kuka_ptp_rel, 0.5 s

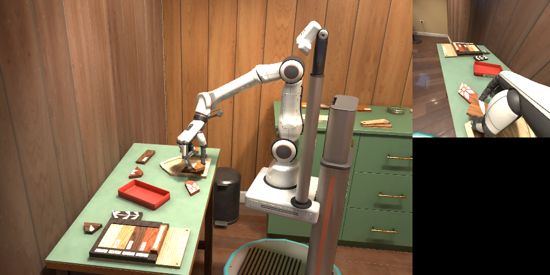R joints -7 -6 127 27 66 -88, 413 199 80, -28 12 -95, 53 84 -5, 27, tips 21 33 177, 21 98 178, 9 64 89, -15 60 79, -31 60 72. Torso joints 412. Base. Camera -224 1597 874, 36 -85 -40, -92 -39 1

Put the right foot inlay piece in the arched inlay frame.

PTP_REL {A1 8.04, A2 16.42, A3 -19.19, A4 -24.21, A5 31.11, A6 -39.21}
GRIP(11.9)
